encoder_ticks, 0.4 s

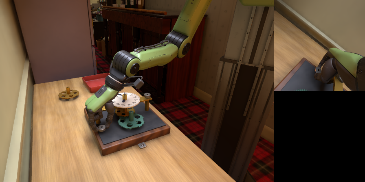R joints 14 13 78 -58 21, 567 -285 56, -1 0 -100, 94 -34 -1, 9, tips 15 29 124, 15 63 125, 7 44 64, -10 42 56. Torso joints 818. Base. Camera 869 114 430, -69 -57 -44, -64 77 1
2212,2191,2935,1390,2282,9,15,29,124,15,63,125,7,44,64,-10,42,56,818,0,0,2048

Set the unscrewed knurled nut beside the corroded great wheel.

2212,2190,2920,1406,2282,0,15,36,122,16,56,123,7,44,63,-10,42,56,818,0,0,2048
